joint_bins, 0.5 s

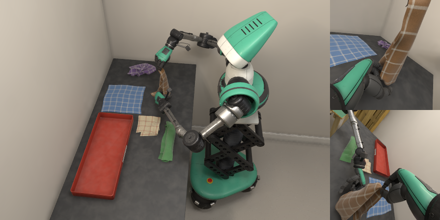R joints 65 50 -39 118 79 -76 -14, 478 -109 1108, 27 1 -96, 40 91 12, 0, tips 16 40 123, 17 55 124, 7 45 63, -11 43 56, -22 42 51. L joints 58 36 -78 97 95 -23 29, 443 -97 901, -38 -76 -53, -90 44 1, 25, tips 15 -19 125, 15 -75 126, 6 -43 74, -10 -40 66, -22 -39 59. Torso joints 276. Base. Camera 272 1253 2229, 9 -67 -74, -99 -13 0

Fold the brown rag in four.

128 128 128 128 128 128 128 0 128 128 128 128 128 128 128 128 128 128 128 128 128 128 128 128 127 128 128 127 128 129 67 128 128 128 128 128 128 128 128 128 128 128 128 128 128 128 128 128 128 128
